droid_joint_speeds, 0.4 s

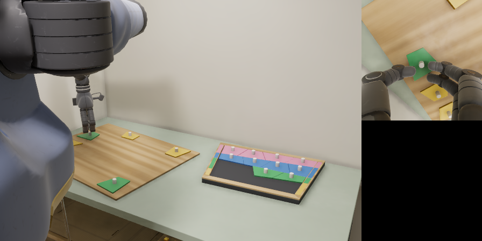R joints 91 1 -116 56 -72 15 -58, 919 65 36, -3 -4 -100, -90 -43 5, 24, tips 0 -24 158, 15 22 160, -15 22 160. Torso joints 758. Base. Camera -517 -470 600, 94 8 -33, 8 -100 0

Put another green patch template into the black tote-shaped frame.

[-0.04, 0.00, -0.01, -0.02, 0.04, -0.04, 0.02, 0.90, 0.000, 0.012, 0.000, 0.000, -0.009, 0.000, 0.000, -0.011, 0.000, 0.000, 0.000, 0.000, 0.000]
